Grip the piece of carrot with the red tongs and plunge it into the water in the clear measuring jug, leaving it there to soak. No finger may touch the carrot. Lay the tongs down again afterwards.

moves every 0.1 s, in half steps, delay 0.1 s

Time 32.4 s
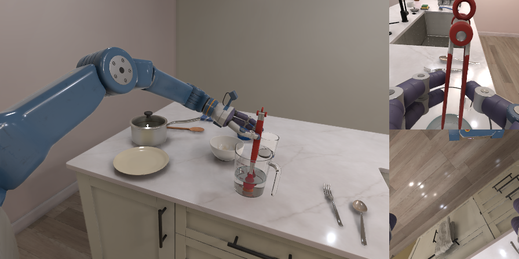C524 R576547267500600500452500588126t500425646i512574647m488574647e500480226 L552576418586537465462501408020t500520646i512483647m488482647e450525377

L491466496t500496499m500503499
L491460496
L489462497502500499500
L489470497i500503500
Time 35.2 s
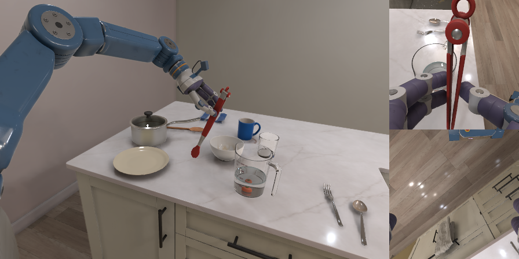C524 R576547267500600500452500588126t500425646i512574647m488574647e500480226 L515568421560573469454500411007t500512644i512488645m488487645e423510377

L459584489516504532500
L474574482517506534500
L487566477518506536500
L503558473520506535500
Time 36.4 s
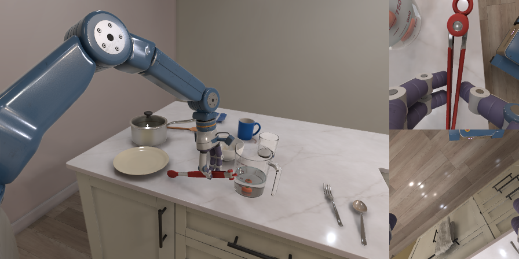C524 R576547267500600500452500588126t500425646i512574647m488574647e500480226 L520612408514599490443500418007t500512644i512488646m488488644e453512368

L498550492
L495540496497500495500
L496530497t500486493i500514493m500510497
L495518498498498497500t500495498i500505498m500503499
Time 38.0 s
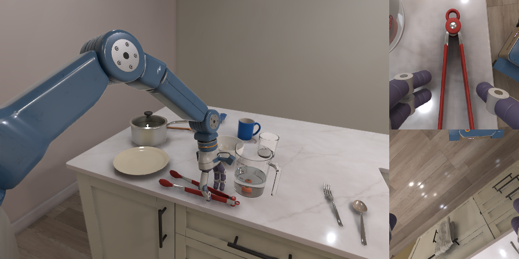C524 R576547267500600500452500588126t500425646i512574647m488574647e500480226 L522622406517598488443500418048t500533645i512468646m488468647e455516369

L493440499
L493436499
L493444499
L493460499
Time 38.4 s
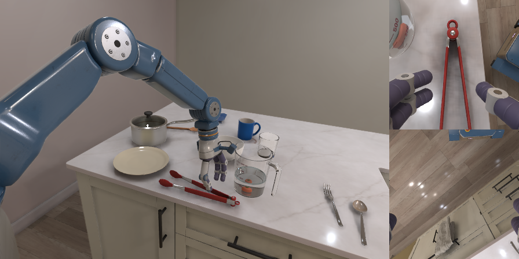C524 R576547267500600500452500588126t500425646i512574647m488574647e500480226 L522610406517598489443500418048t500533646i512468646m488468647e452510368

L493476499
hold
hold
hold
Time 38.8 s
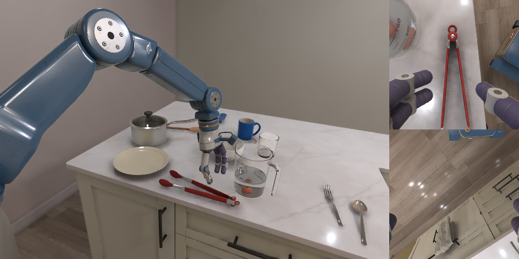C524 R576547267500600500452500588126t500425646i512574647m488574647e500480226 L522606406517598489443500418048t500533646i512468646m488468647e451509367

hold
hold
hold
hold
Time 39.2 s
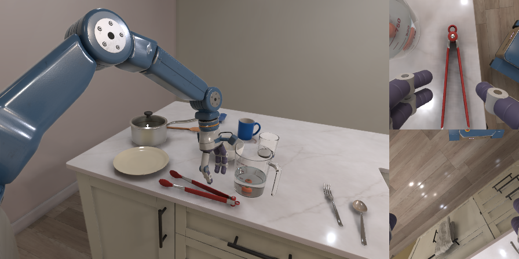C524 R576547267500600500452500588126t500425646i512574647m488574647e500480226 L522606406517598488443500418048t500533646i512468646m488468647e451509367

hold
hold
hold
hold
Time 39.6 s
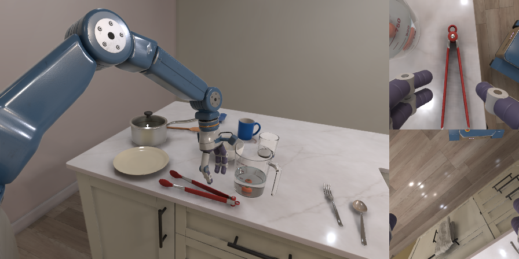C524 R576547267500600500452500588126t500425646i512574647m488574647e500480226 L522606406517598488443500418048t500533646i512468646m488468647e451509367

hold
hold
hold
hold
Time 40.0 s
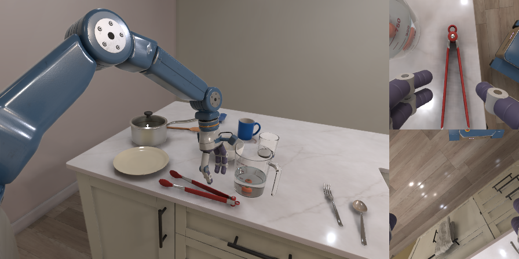C524 R576547267500600500452500588126t500425646i512574647m488574647e500480226 L522606406517598488443500418048t500533646i512468646m488468647e451509367

hold
hold
hold
hold
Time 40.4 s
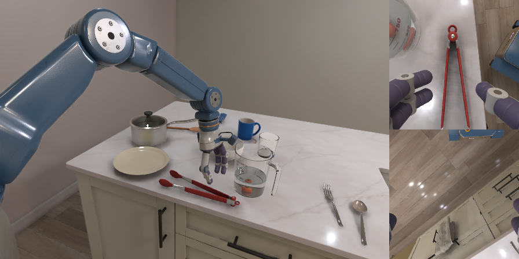C524 R576547267500600500452500588126t500425646i512574647m488574647e500480226 L522606406517598488443500418048t500533646i512468646m488468647e451509367

done
